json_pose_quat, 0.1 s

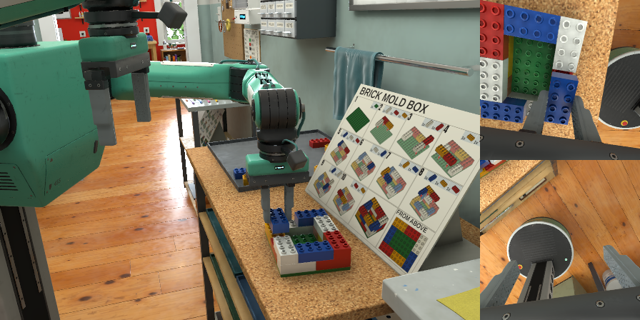R 382 -241 306, 0 0 -100, 0 -100 0, 110. L 572 -49 74, -1 0 -100, -96 -29 1, 30. Base. Camera 649 -786 451, -18 92 -33, 98 18 -5
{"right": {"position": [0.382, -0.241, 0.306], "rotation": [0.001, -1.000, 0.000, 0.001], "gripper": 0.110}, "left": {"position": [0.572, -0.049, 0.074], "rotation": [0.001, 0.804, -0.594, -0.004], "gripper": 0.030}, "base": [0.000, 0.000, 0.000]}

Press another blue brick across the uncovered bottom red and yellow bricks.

{"left": {"position": [0.572, -0.049, 0.063], "rotation": [-0.003, 0.804, -0.594, -0.002], "gripper": 0.000}}
